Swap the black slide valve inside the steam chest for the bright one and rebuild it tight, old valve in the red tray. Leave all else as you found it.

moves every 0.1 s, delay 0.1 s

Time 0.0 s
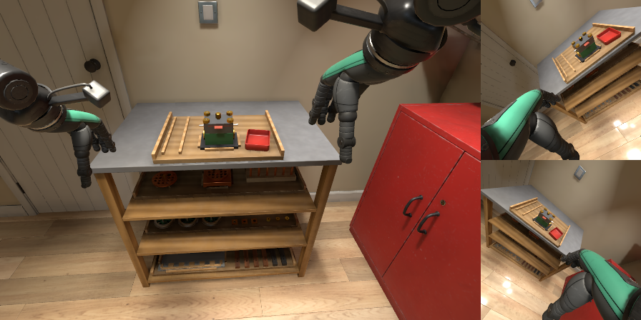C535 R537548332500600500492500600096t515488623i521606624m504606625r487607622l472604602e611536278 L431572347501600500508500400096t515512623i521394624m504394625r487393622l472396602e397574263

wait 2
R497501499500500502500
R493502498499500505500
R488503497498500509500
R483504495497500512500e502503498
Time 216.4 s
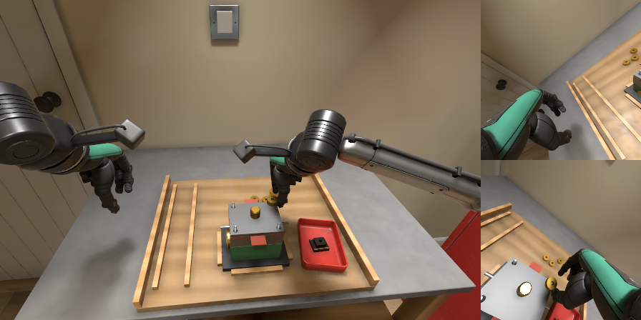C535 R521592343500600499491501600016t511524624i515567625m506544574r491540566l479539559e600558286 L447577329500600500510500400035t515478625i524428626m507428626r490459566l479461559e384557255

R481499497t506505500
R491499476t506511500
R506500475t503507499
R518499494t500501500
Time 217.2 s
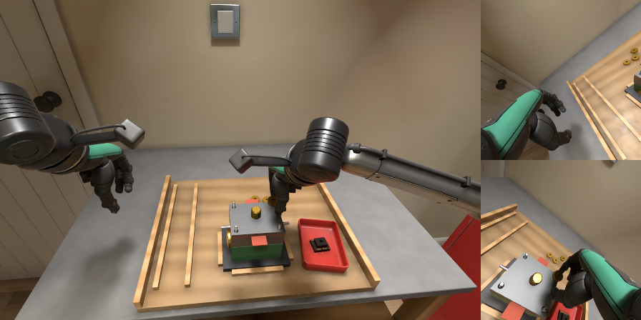C535 R524592337500600500491500600017t516526624i515573626m506544574r491540566l479539559e606557281 L447577329500600500510500400035t515478625i524428626m507428626r490459566l479461559e384557255

R494499525
R483500506i500499500
R478500499
R476499506
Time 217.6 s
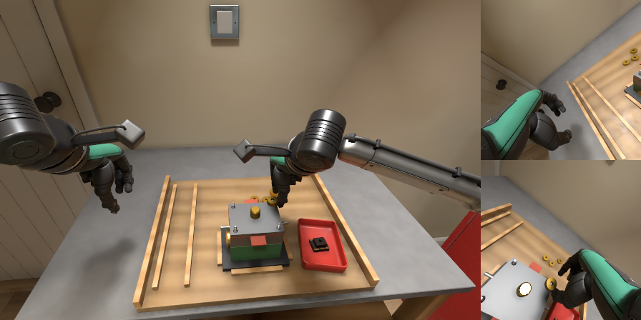C535 R521592343500600499491501600017t511524624i515568626m506544574r491540566l479539559e600558286 L447577329500600500510500400035t515478625i524428626m507428626r490459566l479461559e384557255

R482499497t506505500
R491500476t506511499
R505500476e513498492
R517499493t500501500
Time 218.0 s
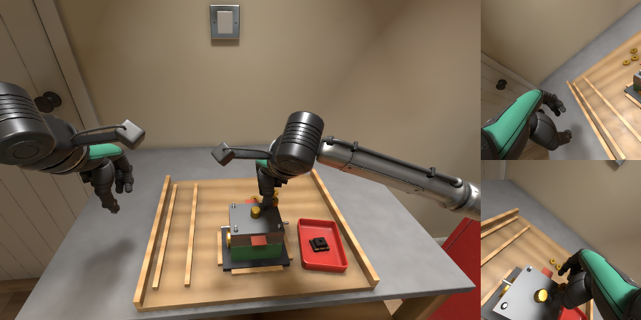C535 R516592338500600500491500600014t516526624i515568626m506544574r491540566l479539559e599558286 L447577329500600500510500400035t515478625i524428626m507428626r490459566l479461559e385557255

R523499500t499499500
R525500493
R519501502
R508500523i500493498
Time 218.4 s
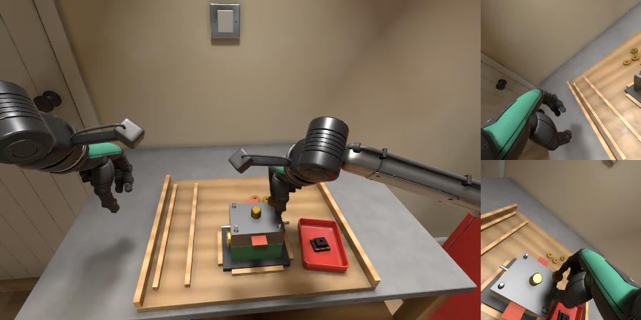C535 R524591337500600500491500600017t515526624i515573626m506544574r491540566l479539559e606557281 L447577328500600500510500400035t515478625i524428626m507428626r490459566l479461559e384557255

R494499525
R483500507i500499500
R484500494i500501500
hold
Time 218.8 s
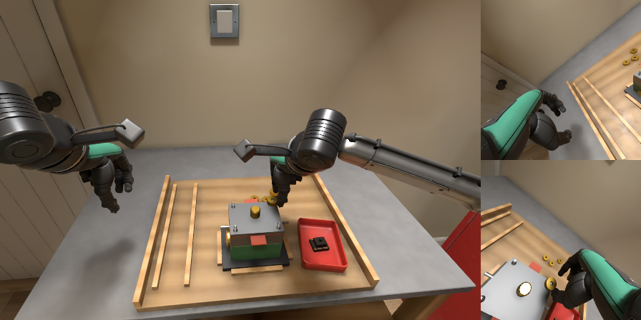C535 R522592344500600499491501600015t512525624i515567625m506544574r491540566l479539559e602558284 L447577329500600500510500400035t515478625i524428626m507428626r490459566l479461559e384557255

Rt505503500
hold
Rt504504500
R492500506
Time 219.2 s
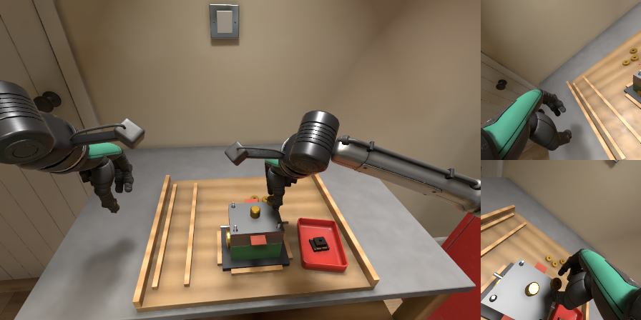C535 R520591343500600500491500600017t514523625i515568625m506544574r491540566l479539559e601558286 L447577329500600500510500400035t515478625i524428626m507428626r490459566l479461559e384557255

R483500512t503505499
R485500499t502507499e489498508
R494500476t501509498
R507500475t499502500
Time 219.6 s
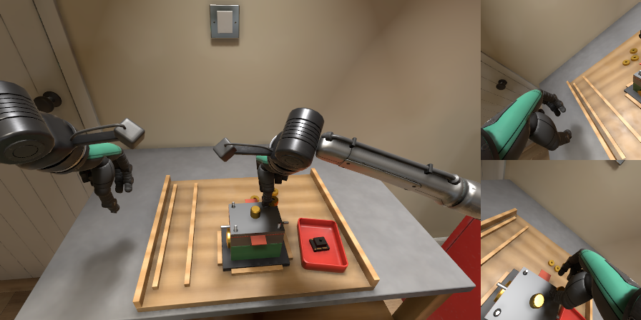C535 R516592343500600500491500600013t518527624i515568625m506544574r491540566l479539559e598558287 L447577329500600500510500400035t515478625i524428626m507428626r490459566l479461559e385557255

R517500493t498498500
R523499500
R525500493t498498500i499499500
R518501502i500495500
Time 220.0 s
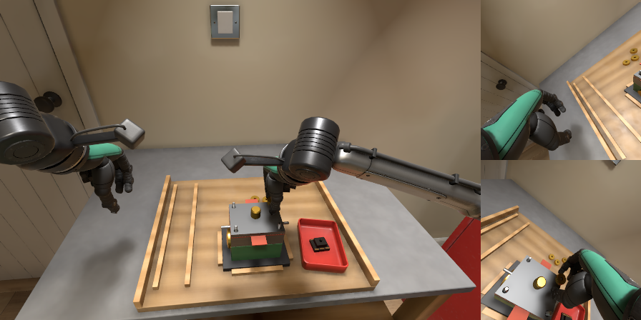C535 R522591338500600500491500600017t516526624i515574626m506544574r491540566l479539559e605557282 L447577329500600500510500400035t515478625i524428626m507428626r490459566l479461559e385557255

R507500524i500492499
R494499525
R483499507i500499500
R478500500e484499513
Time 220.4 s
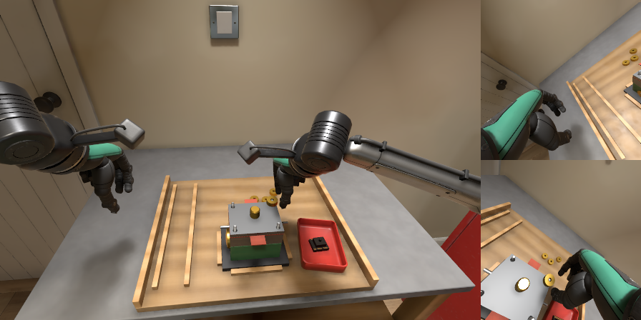C535 R523592344500600500491500600014t514525624i515567625m506544574r491540566l479539559e601558285 L447577329500600500510500400035t515478625i524428626m507428626r490459566l479461559e384557255

R476499507t503501500i500501500
R482499497t506505500
R492499476t507511499
R506501475t503508499
